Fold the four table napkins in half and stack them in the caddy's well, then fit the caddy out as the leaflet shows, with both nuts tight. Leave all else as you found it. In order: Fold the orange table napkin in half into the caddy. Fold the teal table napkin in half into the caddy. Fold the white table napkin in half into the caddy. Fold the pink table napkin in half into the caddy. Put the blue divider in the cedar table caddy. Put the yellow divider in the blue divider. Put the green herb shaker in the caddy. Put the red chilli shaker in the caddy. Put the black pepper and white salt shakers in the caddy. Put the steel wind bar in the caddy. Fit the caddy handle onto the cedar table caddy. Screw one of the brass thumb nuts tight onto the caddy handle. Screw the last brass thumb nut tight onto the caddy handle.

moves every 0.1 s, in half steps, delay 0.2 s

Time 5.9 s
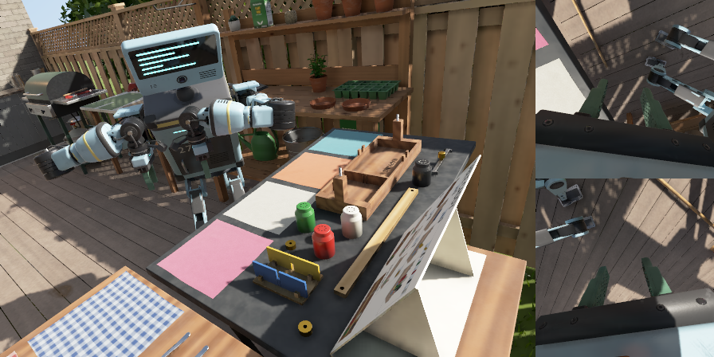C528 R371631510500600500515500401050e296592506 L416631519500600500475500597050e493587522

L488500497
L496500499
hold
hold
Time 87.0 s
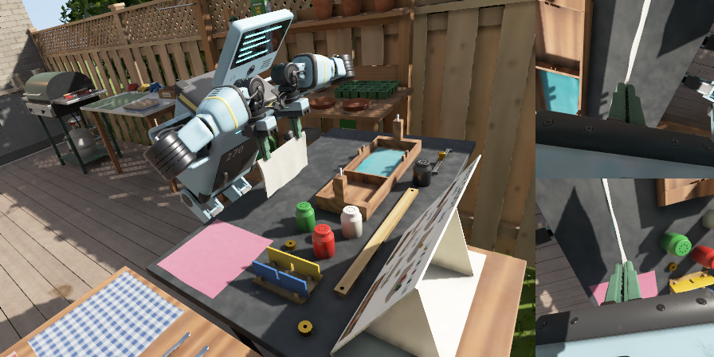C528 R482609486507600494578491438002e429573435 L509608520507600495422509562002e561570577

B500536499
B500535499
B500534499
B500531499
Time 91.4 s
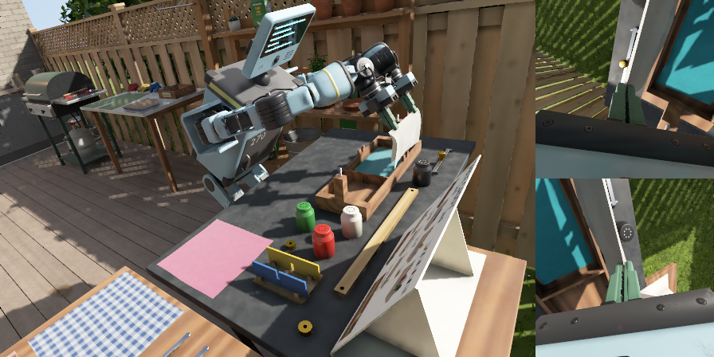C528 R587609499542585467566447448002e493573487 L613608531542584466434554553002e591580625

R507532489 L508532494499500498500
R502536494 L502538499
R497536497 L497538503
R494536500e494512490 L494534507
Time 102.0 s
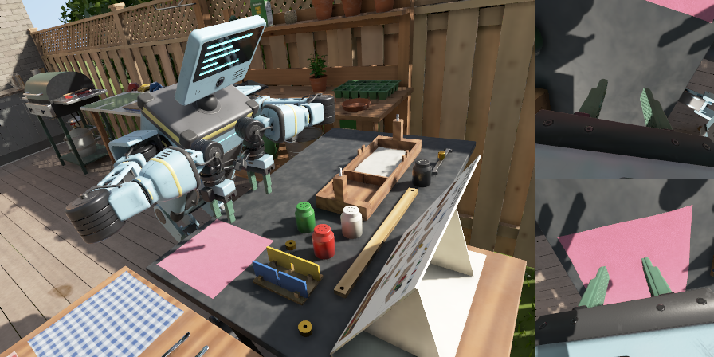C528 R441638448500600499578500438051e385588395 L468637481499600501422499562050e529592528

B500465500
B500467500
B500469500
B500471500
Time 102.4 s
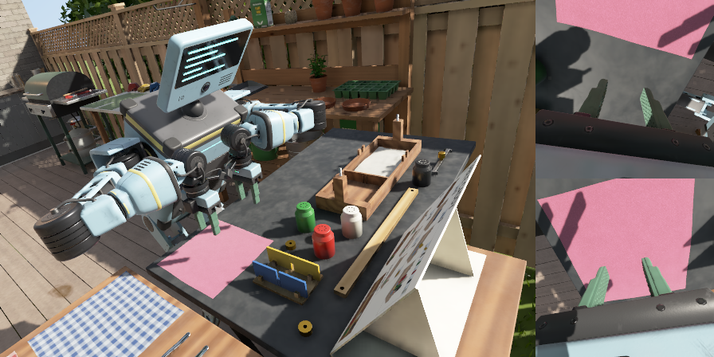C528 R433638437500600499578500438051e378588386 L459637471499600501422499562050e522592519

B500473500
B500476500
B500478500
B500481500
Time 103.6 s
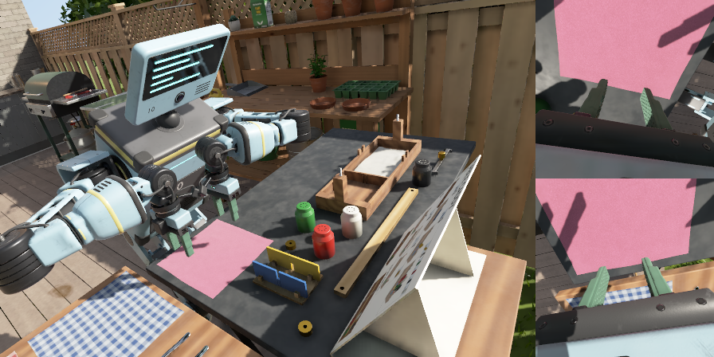C528 R419638420500600500578500438051e363588367 L445637453499600501422499562050e506592500

hold
R498506499 L500506500
R500516500 L500516500
R499530502 L499532502
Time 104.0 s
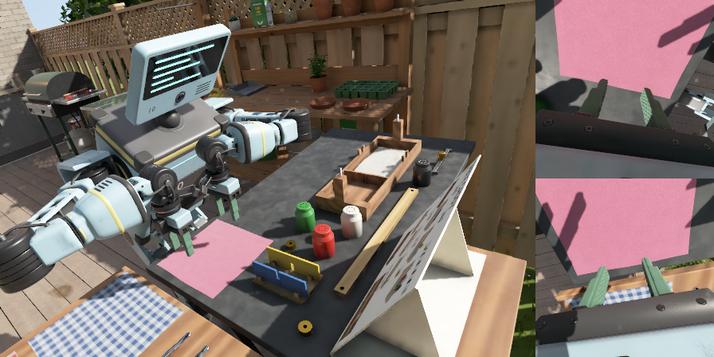C528 R419638420500600499578500438051e363588367 L445637453499600501422499562050e507592500

R498542501 L498544501
R498552501 L498552501
R498554501 L498554499499502498500
R499546502 L500546500
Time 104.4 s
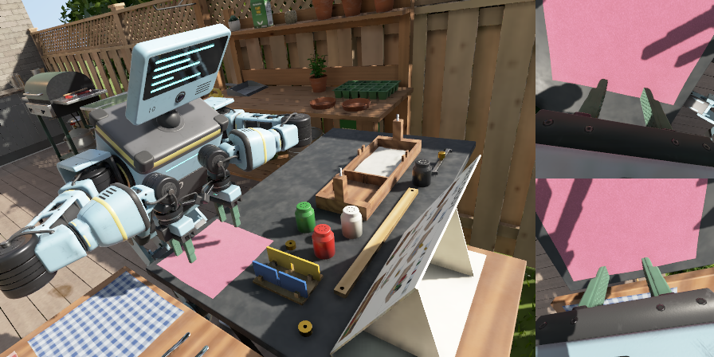C528 R418647420500600500578500438051e363593367 L445646453499600501422499562050e507597500

R500534500502502499500 L499536502
R500522500 L499522502
R498512499500500500500 L500512500
hold
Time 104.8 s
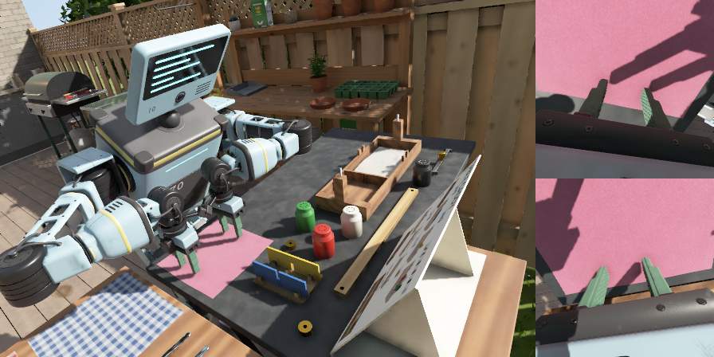C528 R418655420500600501578500437051e362598367 L445654454500600500422500563050e507602501

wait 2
R500500500 L500500500
R500502500 L500502500
R500506500 L500506500
R500506500 L500506500
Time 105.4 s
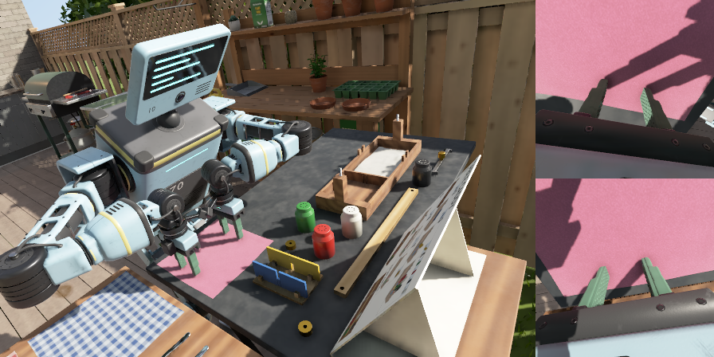C528 R418656420500600500578500438051e362598367 L445654453500600500422500563050e507602501

R500504500 L500506500
R500504500 L500506500
R500506500500500500494 L500506500500500500492
hold
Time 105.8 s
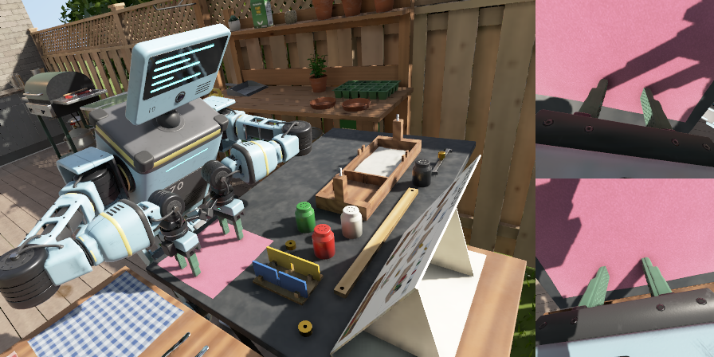C528 R418656420500600500578500438050e362598367 L445655453500600500422500563050e507602501

R502504499500500500497
hold
R502504499498500499495 L500504500500500500494
hold
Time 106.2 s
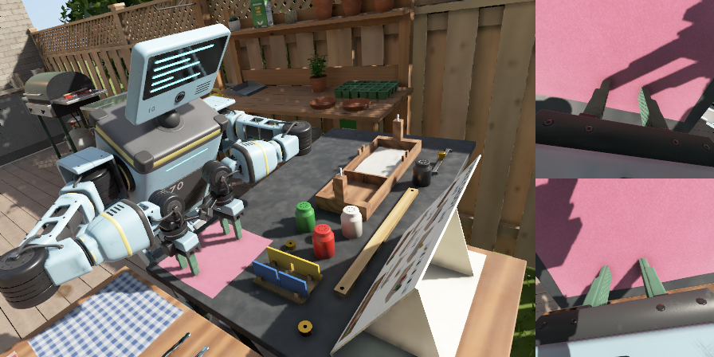C528 R418656421499600501578501438042e362599367 L445655453500600500422500563043e507602501

hold
L500506500
R502506499501500498493 L500506500502500501494
hold
R502504499
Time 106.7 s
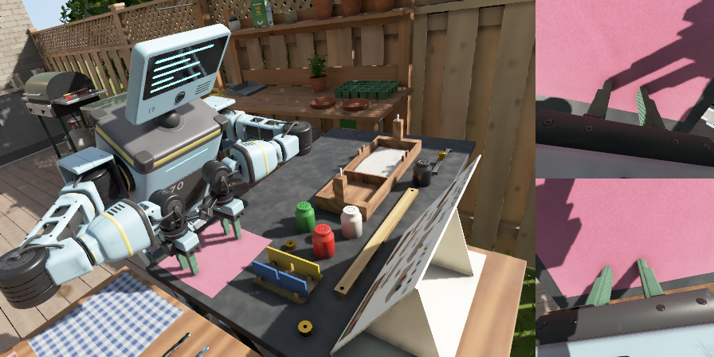C528 R418656421500600500578500438032e362599367 L445655453500600500422500563032e507602501

L500506500500500500500
R501504498500502500494 L500504500500500500493
hold
L502506501
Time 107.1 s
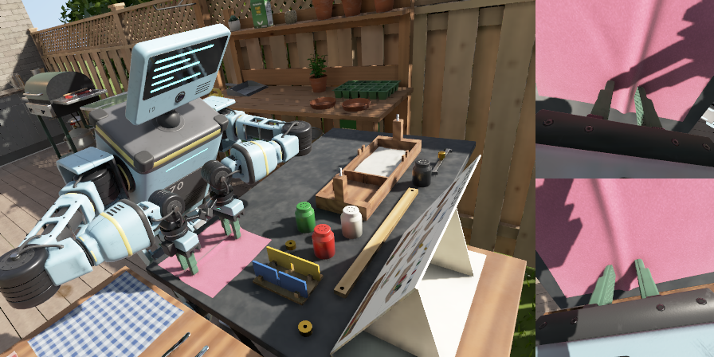C528 R418656421500600501578500438026e362599367 L445655453500600500422500563025e506602501

hold
R501506498498500499494 L502506501500500500494
hold
hold
R502504499
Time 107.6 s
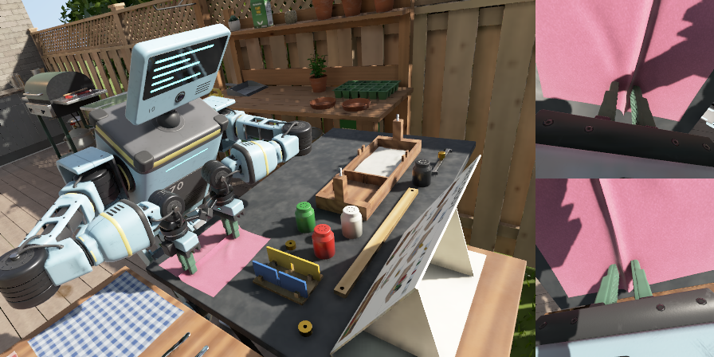C528 R418656421500600500578500437020e362599367 L445655453500600499422501563020e507603501

R502504499500500500492 L500506500502500501492
hold
R501504498
hold
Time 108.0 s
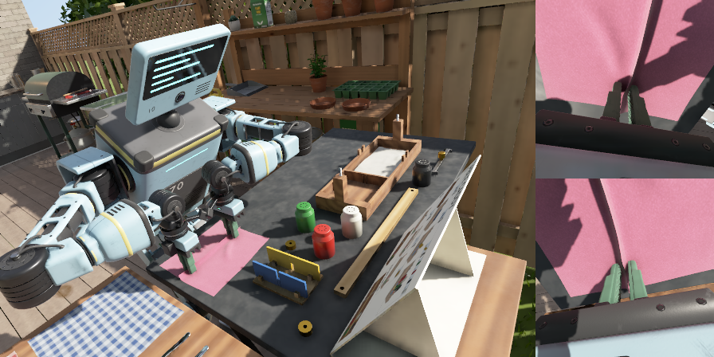C528 R418656421500600500578500437012e362599367 L445655453500600500422500563012e507603501

R501506498500500500494 L500506500500500500494
R501506498500500500494 L500506500500500500494
R501506498500500500495
R501504498
hold
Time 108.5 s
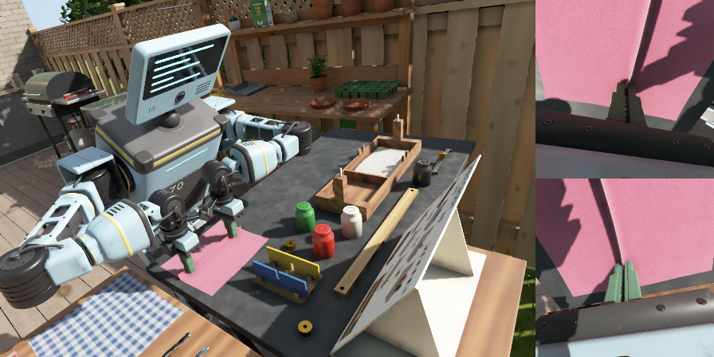C528 R418656421500600500578500438003e362599367 L445655454500600499422500563003e507603501

R501506498
hold
hold
hold
R501504498
hold
R501506498
hold
hold
hold
hold
R501504498
hold
R501506498
hold
hold
hold
R501504498
hold
R501506498
hold
hold
hold
R501504498
hold
R501506498
hold
hold
hold
R501504498
hold
R501506498
hold
hold
hold
R501504498
hold
R501506498
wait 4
R501504498
hold
hold
R501506498
hold
hold
hold
L502502499500500500506
L502502499500500500495
hold
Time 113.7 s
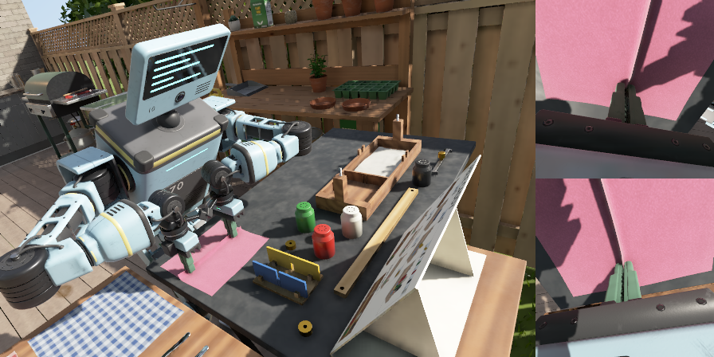C528 R418656421500600500578500438002e362599367 L445655454500600500422500563003e507603501

hold
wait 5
R501504498 L502500501
R501500498 L502498501
R501494498 L500490500
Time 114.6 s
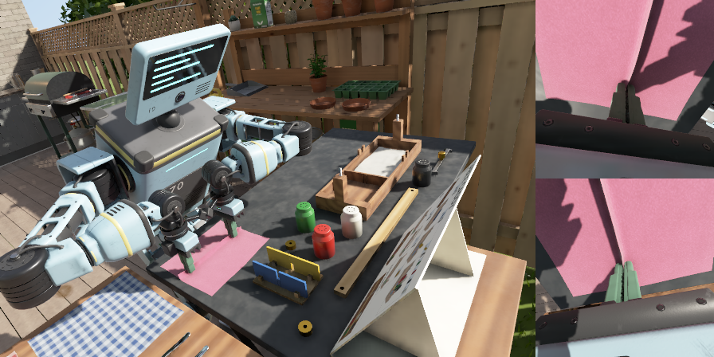C528 R418656421500600500578500438002e362599367 L445655454500600500422500563002e507603501

R500486500 L500484500
R500478500498500499500 L499480502502498499500
R500476500 L499476502
R500474500 L500472500
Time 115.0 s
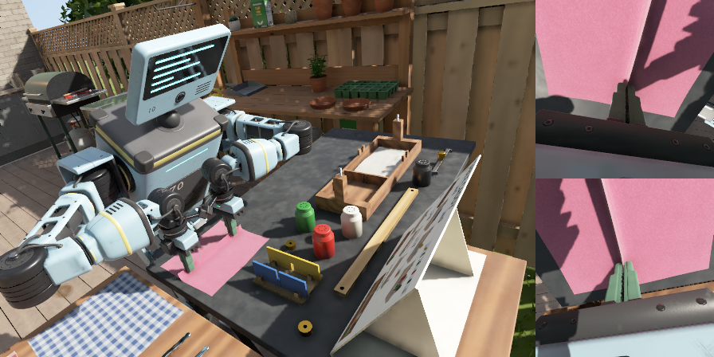C528 R418654420500600500578500437002e362597367 L445652454500600500422500562002e507601501

R500470500 L500470500
R500462500 L500462500
R500454500 L500454500
R500450500 L500450500
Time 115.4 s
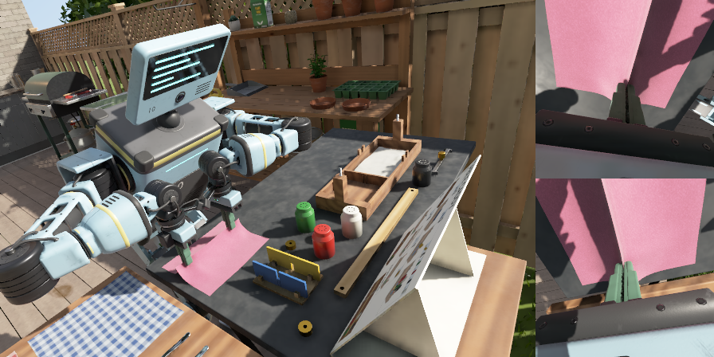C528 R418648420500600500578500438002e363595367 L445646454500600501421500562002e507598500

R500446500 L500448500
R500446500 L500446500
R500446500e503464503 L500444500
R504446501 L504446501
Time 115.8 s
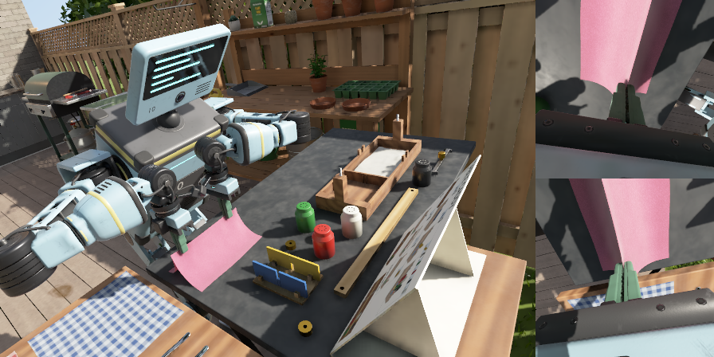C528 R418635420500600500578499438002e363589367 L445634454501600500422500562002e506591500

R510446503498500499500 L512446503e501448511
R519450505497500497500 L521448506499500498500e507434527
R529448508497500495500 L529446508495500496500
R537448510497500495500 L537448510495500495500e511456534
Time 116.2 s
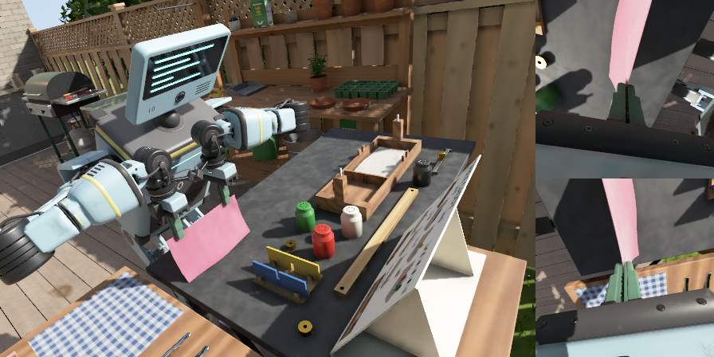C528 R420625421501600499578499438002e364583368 L447624454501600501422500562002e506584501

R541452511495500495500 L542452512497500495500e509446542
R541456509495500495500 L541456509495500495500e507450541
R533462507495500495500 L533462509495500495500
R523472506 L523472506
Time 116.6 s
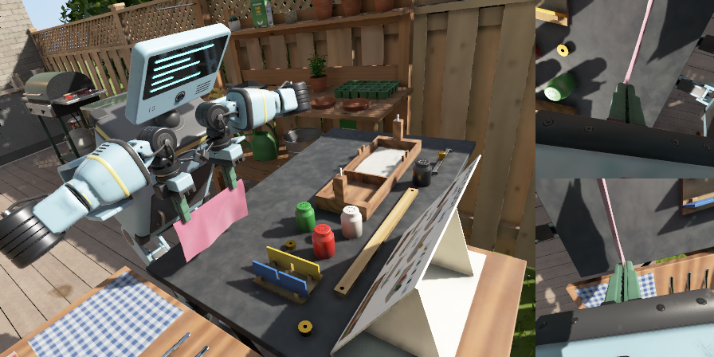C528 R429613423505600496578493438002e374575370 L455612457505600497422506562002e509570511

R514484504499500498500 L514484502
R506494500 L508492500501500498500
R502498499
hold
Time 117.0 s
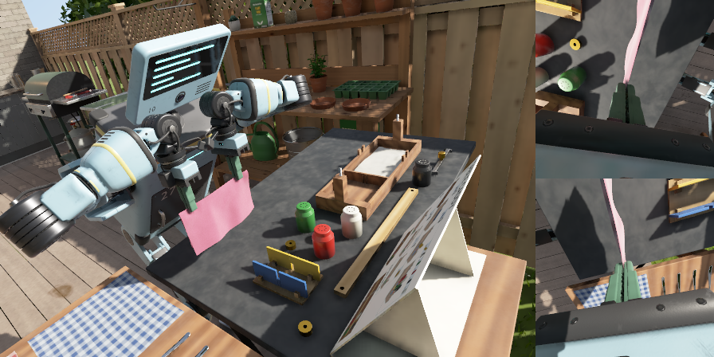C528 R432609424507600494578491438002e377573372 L459608457506600495422508562002e510568513

hold
hold
hold
hold
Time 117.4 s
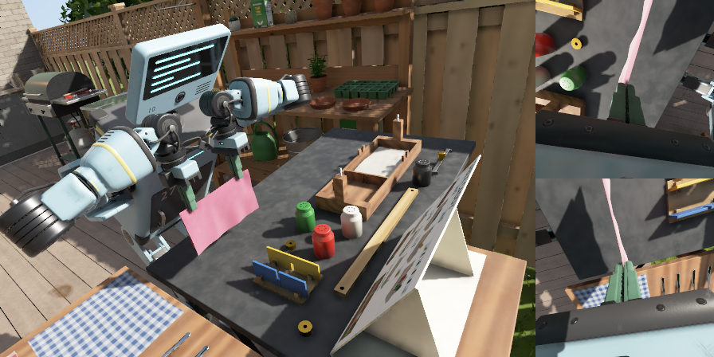C528 R432609424507600494578491438002e378573372 L459608457507600495422508562002e509568513

hold
hold
hold
hold
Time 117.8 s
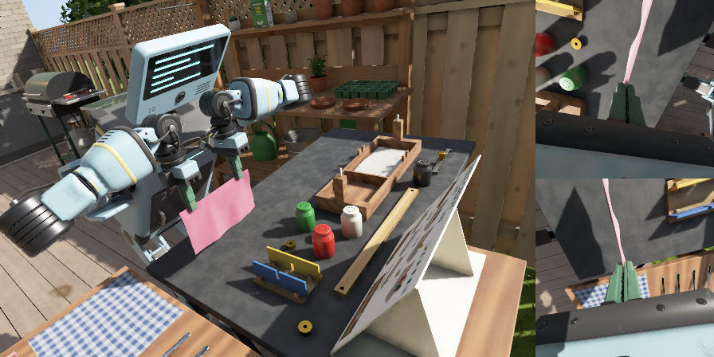C528 R432609424507600494578491438002e378573372 L459608457507600495422508562002e509568513

hold
hold
hold
hold
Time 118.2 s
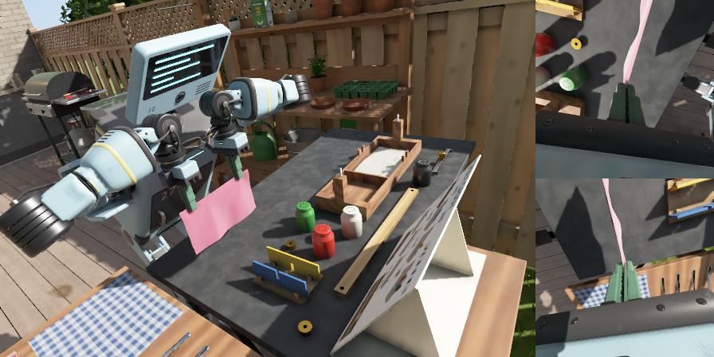C528 R432609424507600494578491438002e378573372 L459608457507600495422508562002e509568513

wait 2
B500501500
B500504500
B500507500
B500510500
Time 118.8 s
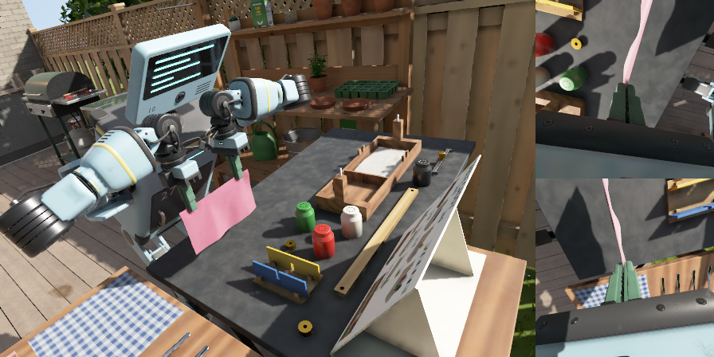C528 R433609424507600494578491438002e378573372 L459608457507600495422508562002e510568514

B500513500
B500516500
B500519500
B500522501
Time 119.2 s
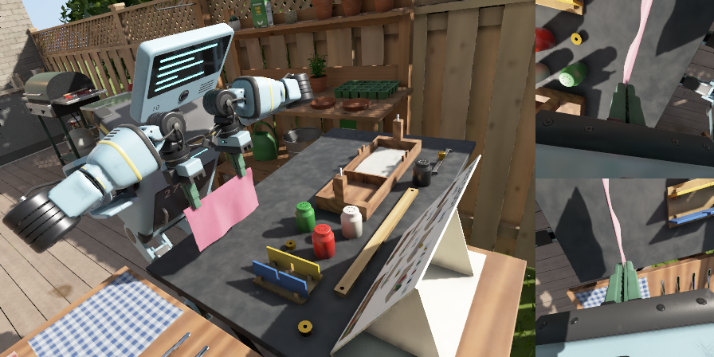C528 R435609427507600494578491438002e380573375 L462608460507600495422508562002e512568517

B500524501
B500527500
B500529500
B500531500
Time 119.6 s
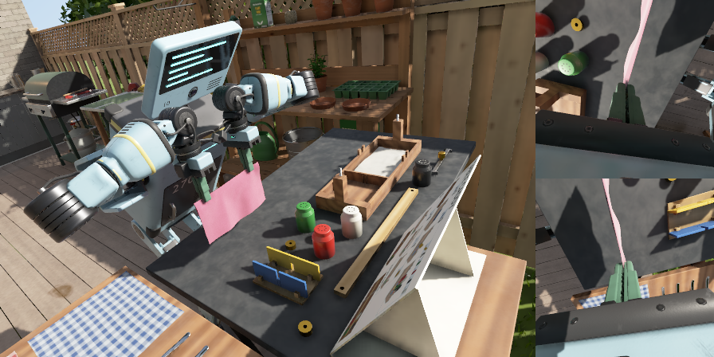C528 R442609435507600494578491438002e388573384 L468608469507600495422508562002e520568526

B500532501
B501534501
B501536500
B500538500
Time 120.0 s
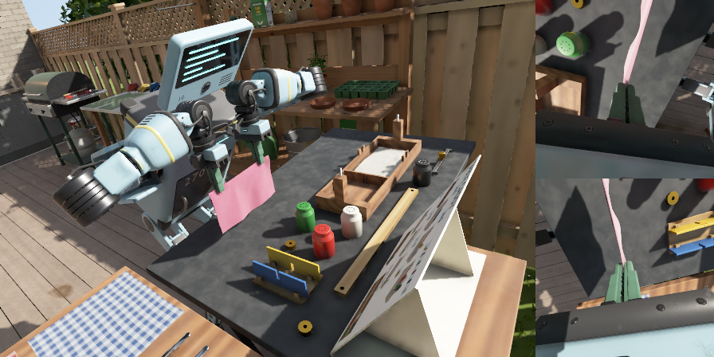C528 R450609446507600494578491438002e397573395 L477608479507600495422508562002e528568537

B500538500
B500539501
L498500499 B500540501
B500540501
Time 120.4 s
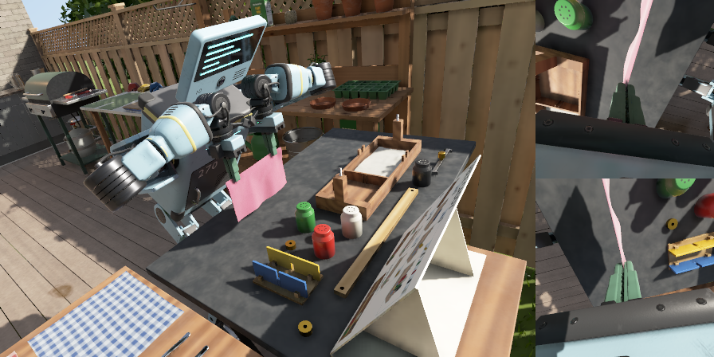C528 R461609459507600494578491438002e407573408 L487608492507600495422508562002e539568550

B500540500
B500539500
B500539500
B500539501
